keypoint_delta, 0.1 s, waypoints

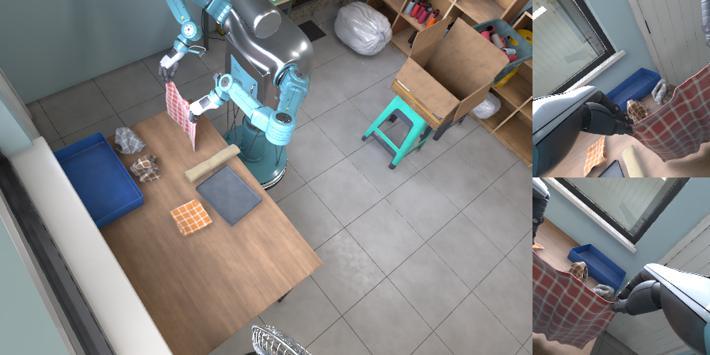R -245 1228 1117, -10 97 -21, -77 -21 -61, 0, tips 12 43 125, 17 51 125, 3 50 125. L -122 1245 943, -20 98 5, 81 14 56, 0, tips 17 -41 126, 26 -47 125, 5 -47 125. Base. Camera 1505, 12 87 48, 99 -13 0

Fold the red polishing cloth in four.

R503508499502501510501503512t505523491i502485494m501494497 L503492512506503484499500478t501475490i494512495m500507496 B501500500
